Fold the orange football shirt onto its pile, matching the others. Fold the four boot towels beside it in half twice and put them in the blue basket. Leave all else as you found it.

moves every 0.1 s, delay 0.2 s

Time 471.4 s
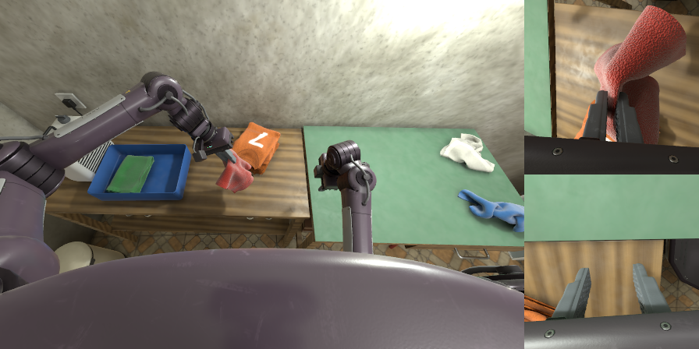C560 R553655332500599514501514401044e552619236 L474633340541591497409541499008e398568289 E500560

B516558500
B516561500
B516561500
B516561500
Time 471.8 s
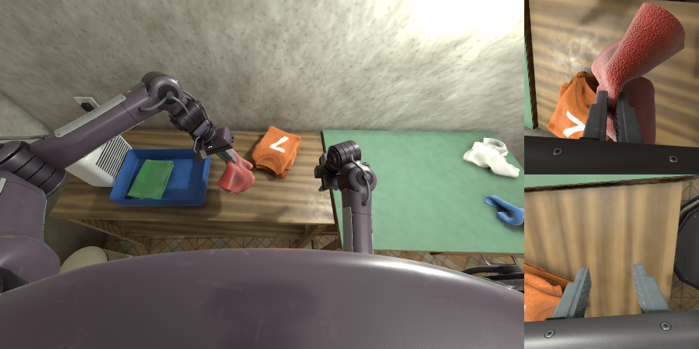C560 R553655332500599514501514401044e549619236 L475633340541591497409541499008e395567289 E500560

B516559500
B515556499
B513551499
B512546500
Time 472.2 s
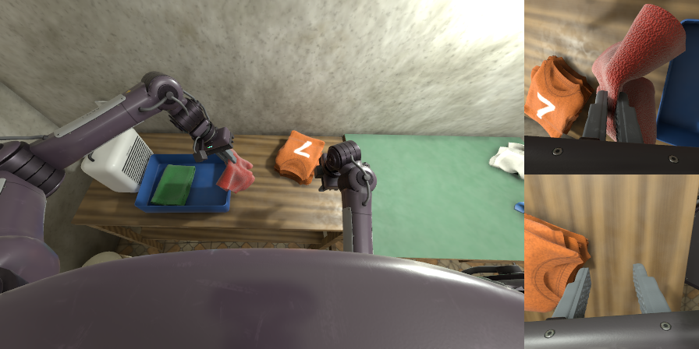C560 R553655331500599514501514401044e553619235 L475633340541591497409541499008e399567288 E500560

B511541500
B509534500
B507527500
B505519500
